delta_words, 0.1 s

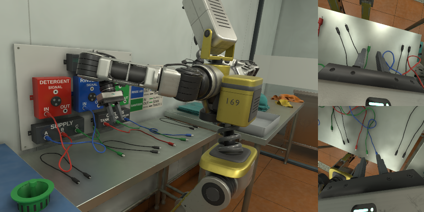R 187 182 1255, -30 93 -21, 16 26 95, 30. L -160 295 918, 39 87 -31, -63 0 -77, 31. Base. Camera 460, 2 24 97, 100 -8 0

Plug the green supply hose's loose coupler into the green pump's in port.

R right 0 L right 12 down 16 near 11 B500500500
